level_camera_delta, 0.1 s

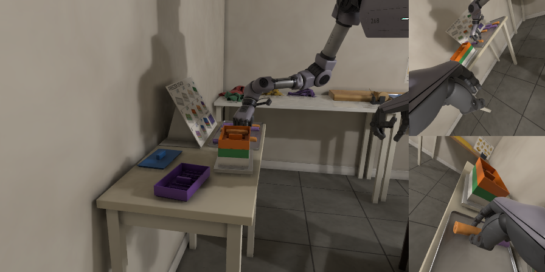R 184 411 1366, -1 100 -5, -49 -5 -87, 6, tips 15 30 124, 22 60 125, 5 43 71, -11 40 63, -27 38 57. L 536 265 894, -1 100 1, 76 1 -65, 21, tips 15 -29 124, 22 -65 126, 5 -65 125, -11 -40 66, -27 -38 59. Base. Camera 455, 0 29 96, 100 0 0

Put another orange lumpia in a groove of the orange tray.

R499442498499499500494t501506499i500493498m500500498r500500498l500500498 L500500500500500500499t499500500i500500500m500501500r500500500l500500501 B500500500
